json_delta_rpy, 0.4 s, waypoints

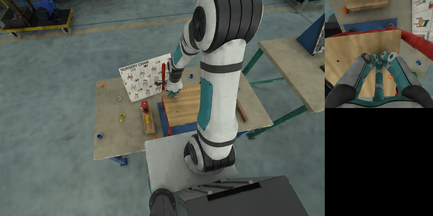R 475 6 290, 0 0 -100, 48 -87 0, 1, tips 0 -7 146, 9 -3 145, 6 7 146, -4 7 146, -7 -2 145. Base. Head -12 62. Camera 5 174 1033, 46 -10 -88, -21 -98 0

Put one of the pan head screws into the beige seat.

{"arm": {"position": {"x": -0.4, "y": 0.4, "z": -1.8}, "thumb": {"thumb_x": 1.0, "thumb_y": 5.0, "thumb_z": -2.7}, "index": {"index_x": -4.0, "index_y": 2.0, "index_z": -1.7}, "middle": {"middle_x": -4.4, "middle_y": -6.9, "middle_z": -4.5}, "ring": {"ring_x": 3.1, "ring_y": -6.7, "ring_z": -4.1}, "little": {"little_x": 6.0, "little_y": 5.1, "little_z": -4.5}}, "head": {"pan": 0.1, "tilt": 0.0}}
